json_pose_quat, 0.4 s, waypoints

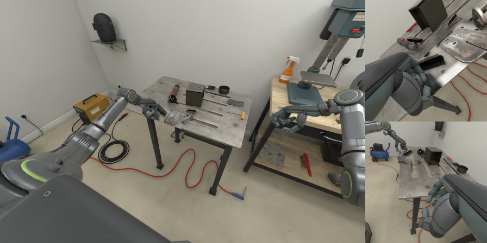R 767 -172 1028, -34 24 -91, 50 87 4, 6, tips 21 38 128, 21 74 129, 7 52 89, -12 48 79, -25 47 71. L 697 554 901, 4 -1 -100, -98 18 -4, 6, tips 21 -39 128, 22 -73 130, 7 -52 88, -12 -48 79, -26 -46 71. Head 26 42. Camera 131 38 1511, 66 33 -67, 44 -90 0
{"right": {"position": [0.767, -0.172, 1.028], "rotation": [0.202, -0.249, -0.944, -0.075], "gripper": 0.006, "thumb": [0.021, 0.038, 0.128], "index": [0.021, 0.074, 0.129], "middle": [0.007, 0.052, 0.089], "ring": [-0.012, 0.048, 0.079], "little": [-0.025, 0.047, 0.071]}, "left": {"position": [0.697, 0.554, 0.901], "rotation": [0.014, -0.640, 0.768, -0.016], "gripper": 0.006, "thumb": [0.021, -0.039, 0.128], "index": [0.022, -0.073, 0.130], "middle": [0.007, -0.052, 0.088], "ring": [-0.012, -0.048, 0.079], "little": [-0.026, -0.046, 0.071]}, "head": [0.459, 0.734]}

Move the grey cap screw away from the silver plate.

{"right": {"position": [0.768, -0.172, 1.028], "little": [-0.025, 0.046, 0.071]}, "left": {"position": [0.697, 0.554, 0.900], "rotation": [0.014, -0.641, 0.767, -0.016], "gripper": 0.000, "thumb": [0.021, -0.045, 0.128], "index": [0.023, -0.065, 0.130], "little": [-0.025, -0.047, 0.071]}}
